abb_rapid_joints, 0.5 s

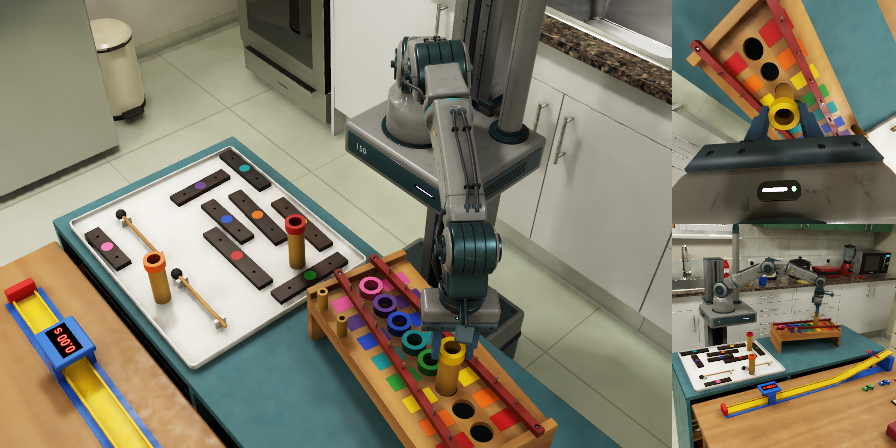R joints -45 55 8 52 -7 74 3, 510 508 224, 1 0 -100, 75 -67 1, 41. Torso joints 551. Base. Camera 1128 944 1181, -48 -55 -68, -75 66 0
MoveAbsJ [-45.3,54.8,7.6,51.8,-6.8,73.6,3.3], vmax, fine, tool0;
g_MoveTo 40.8;
Set_torso [551.2];
Set_base [0.0,0.0,0.0];

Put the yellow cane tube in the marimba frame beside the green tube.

MoveAbsJ [-45.3,57.9,7.3,55.6,-7.1,66.6,3.7], vmax, fine, tool0;
g_MoveTo 30.8;
Set_base [-0.1,0.0,0.0];
